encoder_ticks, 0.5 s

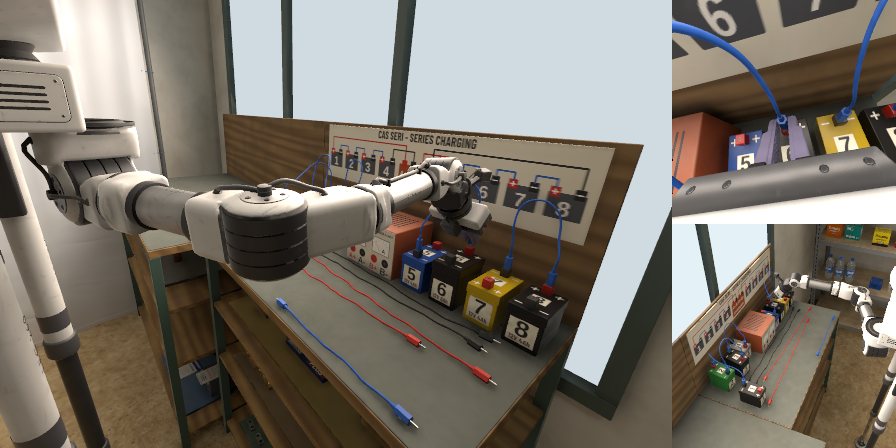R joints 73 90 -85 82 81 -49 12, 901 -302 153, 72 2 -70, 2 -100 0, 13. Torso joints 658. Base. Camera 236 -636 410, 59 74 -33, 79 -61 4
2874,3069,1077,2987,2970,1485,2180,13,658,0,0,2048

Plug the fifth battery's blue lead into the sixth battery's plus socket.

2869,3060,1071,2980,2965,1489,2177,0,658,0,0,2048
